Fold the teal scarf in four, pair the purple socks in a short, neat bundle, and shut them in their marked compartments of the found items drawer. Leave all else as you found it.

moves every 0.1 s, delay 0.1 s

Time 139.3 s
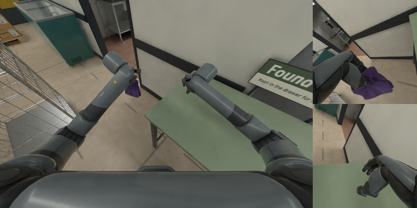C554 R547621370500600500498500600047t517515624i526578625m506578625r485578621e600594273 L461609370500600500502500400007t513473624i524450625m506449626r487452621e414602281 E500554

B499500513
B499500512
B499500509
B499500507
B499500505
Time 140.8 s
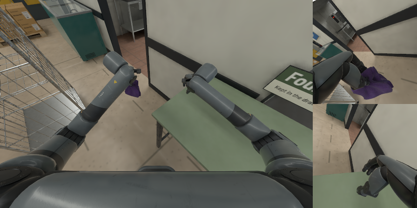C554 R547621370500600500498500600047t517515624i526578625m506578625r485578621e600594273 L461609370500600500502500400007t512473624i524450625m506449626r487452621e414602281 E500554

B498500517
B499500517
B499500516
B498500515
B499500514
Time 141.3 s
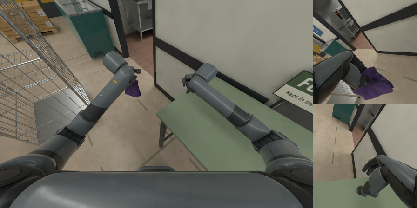C554 R547621370500600500498500600047t517515624i526578625m506578625r485578621e600594273 L461609370500600500502500400007t512473624i524450625m506449626r487452621e414602281 E500554

B499500513
B499500511
B499500509
B499500507
B500500504
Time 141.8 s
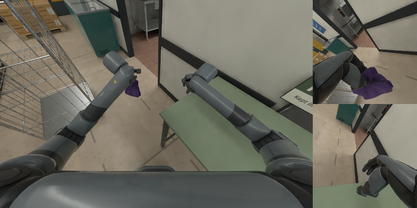C554 R547621370500600500498500600047t517515624i526578625m506578625r485578621e600594273 L461609370500600500502500400007t512473624i524450625m506449626r487452621e413602281 E500554

B500500502
B500500503
B499500507
B499500510
B499500509
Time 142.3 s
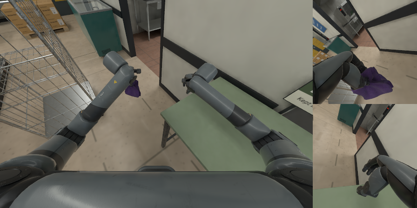C554 R547621370500600500498500600047t517515624i526578625m506578625r485578621e600594273 L461609370500600500502500400007t512473624i524450625m506449626r487452621e413602281 E500554

hold
B494500500
L501500500 B486500499
B477500499
B469500499
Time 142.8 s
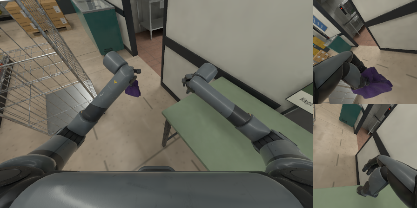C554 R547621370500600499498501600047t517515624i526578625m506578625r485578621e600594274 L461610370500600500502500400007t512473624i524450625m506449626r487452621e413602280 E500554

B461500499
B454500500
B449500500
B444500500
B438500500
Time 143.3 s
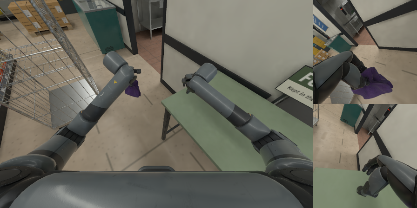C554 R547621370500600500498500600047t517515624i526578625m506578625r485578621e600594276 L461609370500600500502500400007t512473624i524450625m506449626r487452621e413602283 E500554

B435500500
B432500500
B430500500
B430500500
B429500500
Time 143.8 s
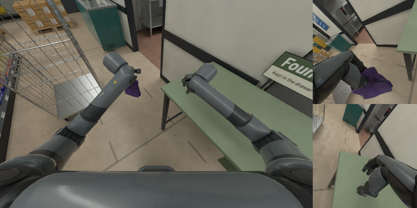C554 R547621370500600500498500600047t517515624i526578625m506578625r485578621e600594278 L461609370500600500502500400007t512473624i524450625m506449626r487452621e413602284 E500554

B431500500
B435500500
B438500500
B442500500
B446500500
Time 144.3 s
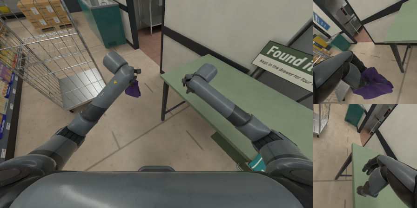C554 R547621370500600500498500600047t517515624i526578625m506578625r485578621e600595277 L461609370500600501502501400007t512473624i524450625m506449626r487452621e413602284 E500554

B453500500
B460500500
B467500500
B475500500
B483500500
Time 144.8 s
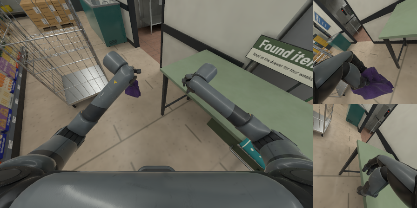C554 R547620370500600500498500600047t517515624i526578625m506578625r485578621e600595276 L461609370500600501502501400007t512473624i524450625m506449626r487452621e413602282 E500554

B491500500
B497500497
B500500490
B499500479
L501500500 B498500468
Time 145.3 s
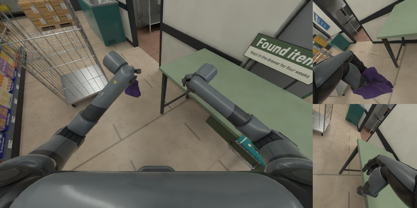C554 R547621370500600500498500600047t517515624i526578625m506578625r485578621e600594274 L461609370500600500502500400007t512473624i524450625m506449626r487452621e413602279 E500554

R502499498 B497500459
R502499498500501500500 L503498499 B496500451
B495500444
R501500500 L501500500 B494500437
B494500432
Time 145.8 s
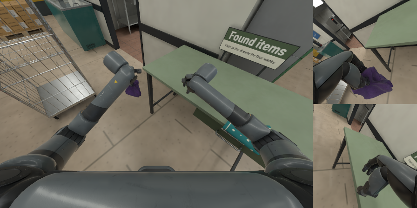C554 R548621370500600500499500600047t517515624i526578625m506578625r485578621e598594276 L461609370500600500502500400007t513473624i524450625m506449626r487452621e412602279 E500554

B494501426
B494501423
B493501420
B493501419
L500499499500501500500 B493501419
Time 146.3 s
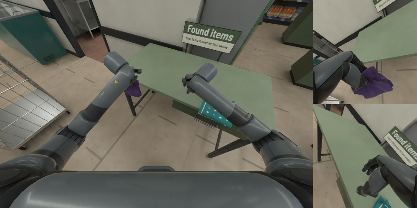C554 R548621370500600500499500600047t517515624i526578625m506578625r485578621e598594277 L461609370500600500502500400007t514473624i524450625m506449626r487452621e412602278 E500554

B493501421
B493501424
B494501428
B494501434
B495500440
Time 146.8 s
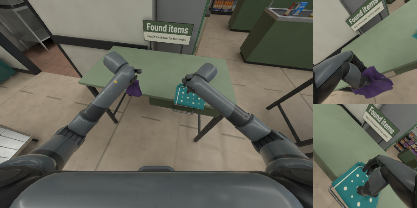C554 R548621370500600500499500600047t517515624i526578625m506578625r485578621e598594276 L461609370500600500501500400007t515473624i524450625m506449626r487453621e412602279 E500554

L499500500 B496500447
B496500455
R499500500 B497500464
R498500500 L498500499 B498500474
B499500483
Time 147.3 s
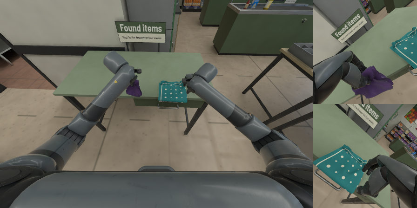C554 R548621370500600500499500600047t517515624i526578625m506578625r485578621e599594275 L461609370500600500501500400007t516473625i524450625m506449626r487453621e413602280 E500554

R498500501 L498500500
hold
L499500500
hold
hold
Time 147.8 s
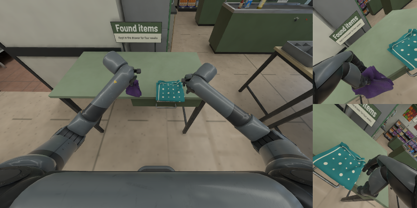C554 R547621370500600500499500600047t517515624i526578625m506578625r485578621e600595274 L461609370500600500501500400007t516473625i524450625m506449626r487453620e413602280 E500554

hold
hold
R499501499501500500500t500501500m500499500r500499500
R496504495504500500500t500502500r500497500
R492507490508500500500t500509499i500495500m500497500
R487511484513501500500t500502500i500498500
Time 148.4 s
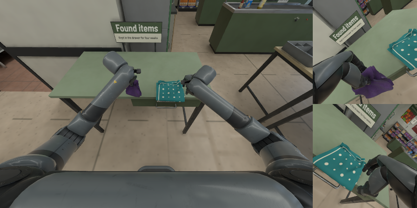C554 R546622369500600504499496600046t517516624i526578625m506577625r485577621e600595272 L461609370500600500501500400007t516473625i524450625m506449626r487453620e413602280 E500554

R484514480516501500500t500506499i500497499r500499500
R482516478518500500500t500499500i500499500
R481517478518500500500
R480517478519501500500
R481517478519501500500
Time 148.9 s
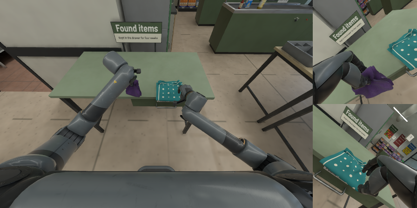C554 R537629359500594535500465594039t517520623i526575625m506575625r485575621e598605256 L461609370500600500501500400007t516473625i524450625m506449626r487453620e413602280 E500554

R481518478519500500500
R481518478519500500500e485513466
R481519478519500500500e486510471
R481520479518500500500e488507479
R481525482518500500500e490505491
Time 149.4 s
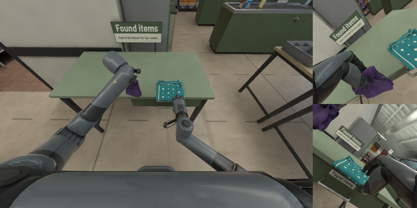C554 R527638349501576565500435576039t517519623i526574625m506575625r485575621e591613237 L461609370500600500501500400007t516473625i524450625m506449626r487453620e413602280 E500554

R482530488518500501500e490505504
R486538501514500501500e487506519
R491545515509500500500
R496545525
R499541528
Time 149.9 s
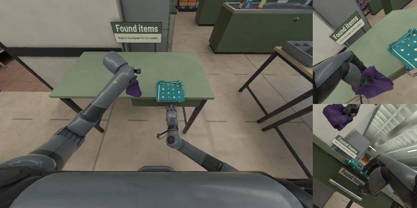C554 R519657350502557582501418557039t517519623i526574625m506575625r485575621e583617241 L461609370500600500501500400007t516473625i524450625m506449626r487453620e413602280 E500554

R501532524
R501523519
R501517516
R501514515
R500512516
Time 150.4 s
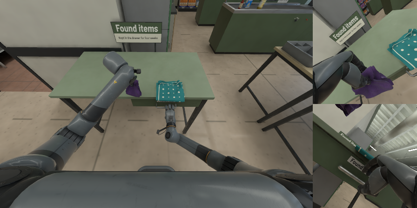C554 R520672361501557582501418557039t517519623i526575625m506575625r485575621e574618256 L461609370500600500501500400007t516473625i524450625m506449626r487453620e413602280 E500554

R500511516500500500500
R500510515
R501509513
R501505508
hold
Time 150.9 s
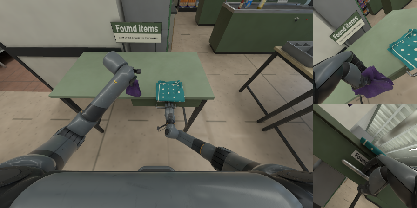C554 R520677369501557582501418557039t517519623i526575625m506575625r485575621e567617264 L461609370500600500501500400007t516473625i524450625m506449626r487453620e413602280 E500554

R500500500
R500500500
hold
Rm500499500r500499500
Rt500504500i500495500m500495500r500495500
Rm500495500
Rt500504500i500495500m500495500r500495500
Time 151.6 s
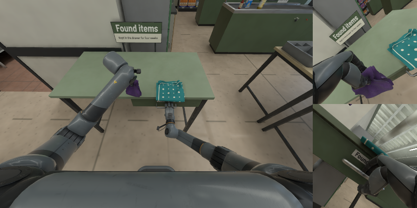C554 R520678370501557582501418557037t517520623i526574625m506574625r485574621e566617265 L461609370500600500501500400007t516473625i524450625m506449626r487453620e413602280 E500554

Rt500504500i500495500m500495500r500495500
Ri500495500m500495500r500495500
Rt500503500i500495500m500495500r500495500
Rt500504500i500495500m500495500r500494500
Rt500504500i500495500m500495500r500494500
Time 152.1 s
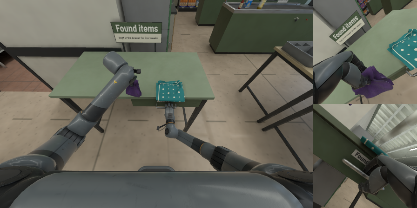C554 R520678370501557582501418557023t517525623i525565625m506565625r486566621e566617265 L461609370500600500501500400007t516473625i524450625m506449626r487453620e413602280 E500554

Rt500504500i500495500m500495500r501494500
Rt500504500i500495500m500494500r501494500
Rt500504500i499495500m500494500r501494500
Rt500504500i499494500m500494500r501494500
Rt500504500i499494500m500494500r500495500
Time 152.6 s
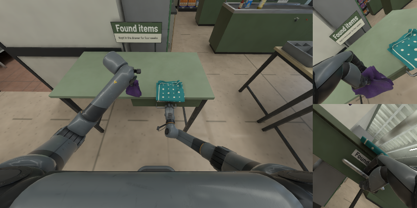C554 R520678370501557582501418557010t517531623i524558625m506557625r487556621e566617265 L461609370500600500501500400007t516473625i524450625m506449626r487453620e413602280 E500554

Rt500505500r500499499
Rt500505500i500499499
Rt500505500
R500501492t500505500
R499500480i500499500m500499500
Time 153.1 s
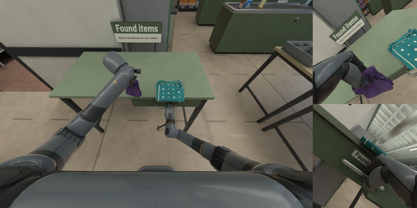C554 R520677370501557582501418557000t517538624i524555625m506551625r487555621e566617265 L461609370500600500501500400007t516473625i524450625m506449626r487453620e413602280 E500554

R499500467t501508497i499492498m500496498r500498499
R499500457t502520491i499485494m500492496r500496498
R499500452t504530482i498478489m500489493r500494497
R499500451t505531482i498478489m500489494
R499499452m500489494
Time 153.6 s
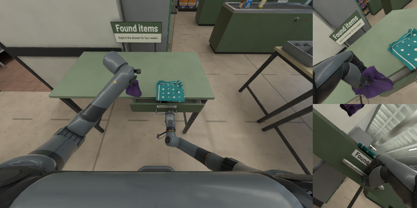C554 R519678353501558582501418558000t517544622i524554624m506549624r487555621e573619253 L461609370500600500501500400007t516473625i524450625m506449626r487453620e413602280 E500554

R499499452
R499499452
R499499451
R499499451
R499499452
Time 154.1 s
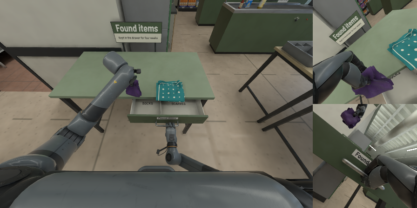C554 R519678328501557582501418557000t517544622i524553624m506548624r487554620e579618237 L461609370500600500501500400007t516473625i524450625m506449626r487453620e413602280 E500554

R499499452
R499499452
R498498452
R498498452e502494474
R499498458e501495477
